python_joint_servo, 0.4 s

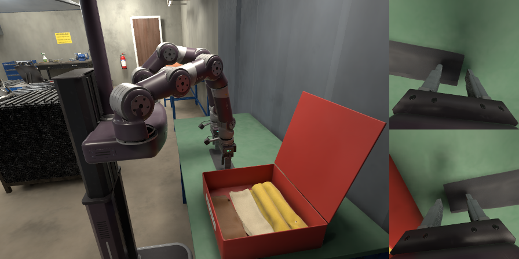R joints -33 76 -9 97 0 16 34, 412 43 42, -1 0 -100, 1 100 0, 56. L joints 11 49 40 81 -2 10 -10, 413 262 41, -1 0 -100, 0 100 0, 57. Torso joints 880. Base. Camera 177 -837 631, 10 91 -40, 99 -12 -4
right.servo_j([-0.583, 1.335, -0.151, 1.686, -0.001, 0.277, 0.596])
right.gripper.move(0.056)
left.servo_j([0.201, 0.853, 0.699, 1.419, -0.031, 0.177, -0.172])
left.gripper.move(0.057)
torso.move(0.880)
base.move(0.000, 0.000, 0.000)

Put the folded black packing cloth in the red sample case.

right.servo_j([-0.567, 1.395, -0.143, 1.627, 0.086, 0.258, 0.496])
left.servo_j([0.207, 0.937, 0.676, 1.346, 0.071, 0.195, -0.279])
